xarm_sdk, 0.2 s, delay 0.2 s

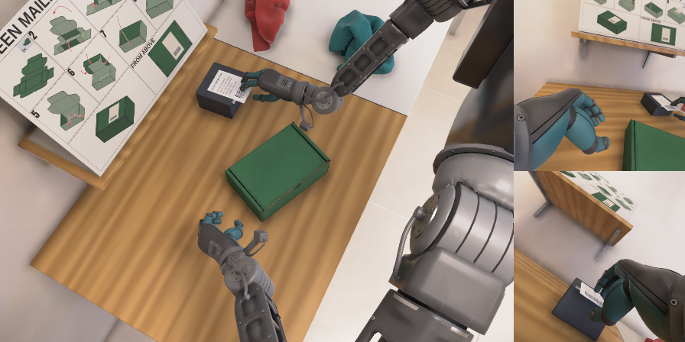R 561 -136 84, 71 4 -70, 70 6 72, 31, tips 15 24 124, 23 70 126, 6 70 126, -10 40 66. L 410 241 161, 13 -66 -74, -98 -20 1, 28, tips 16 -26 124, 24 -69 125, 7 -69 125, -10 -40 66. Base. Camera 161 483 1138, 23 -36 -91, -88 -47 -4
right.set_servo_cartesian([560.8, -136.4, 84.4, 134.3, 0.8, 94.1])
right.set_gripper_position(274)
right.move_thumb(15.3, 24.0, 124.4)
right.move_index(23.3, 70.0, 125.8)
right.move_middle(6.1, 69.9, 125.6)
right.move_ring(-9.9, 40.4, 65.7)
left.set_servo_cartesian([410.5, 240.5, 161.3, 179.4, -41.9, -78.3])
left.set_gripper_position(248)
left.move_thumb(15.5, -25.6, 124.1)
left.move_index(23.8, -68.5, 125.5)
left.move_middle(6.6, -68.7, 125.2)
left.move_ring(-9.9, -40.2, 65.6)
base.move(0.0, 0.0, 0.0)

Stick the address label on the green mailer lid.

right.set_servo_cartesian([572.5, -135.3, 84.8, 134.4, 0.7, 94.1])
right.set_gripper_position(276)
right.move_thumb(15.4, 23.7, 124.4)
right.move_index(23.3, 70.1, 125.8)
right.move_middle(6.1, 69.8, 125.5)
right.move_ring(-10.1, 40.4, 65.3)
left.set_servo_cartesian([410.3, 240.5, 161.2, 179.4, -41.9, -78.3])
left.set_gripper_position(245)
left.move_thumb(16.0, -25.7, 124.0)
left.move_index(23.8, -68.4, 125.6)
left.move_middle(5.8, -68.9, 125.2)
left.move_ring(-9.9, -40.1, 65.1)
